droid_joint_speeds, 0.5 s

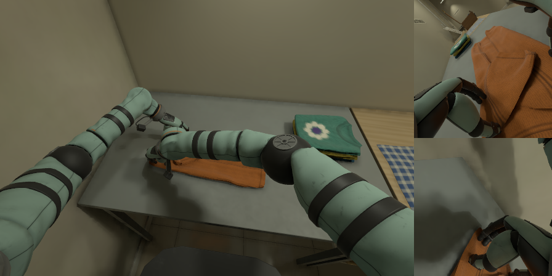R joints 84 -6 -94 52 80 -35 14, 443 236 18, 17 -4 -99, 20 98 0, 27, tips 13 20 104, 18 59 105, 3 59 105. L joints 51 34 -32 54 110 -85 -47, 570 207 19, 0 0 -100, -18 98 0, 48, tips 12 -9 105, 18 -69 106, 3 -70 106. Torso joints 274. Base. Head 8 46. Camera 122 13 595, 62 10 -78, 14 -99 -1

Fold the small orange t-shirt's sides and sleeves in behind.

[-0.04, 0.02, 0.05, 0.10, -0.16, -0.07, 0.15, 0.67, 0.000, 0.000, 0.000, 0.000, 0.000, 0.000, 0.000, 0.000, 0.000, 0.07, -0.05, 0.01, -0.16, 0.01, -0.01, -0.08, 0.40, 0.000, 0.000, 0.000, 0.000, 0.000, 0.000, 0.000, 0.000, 0.000, 0.000, 0.000, 0.000, 0.000, 0.00, 0.00]
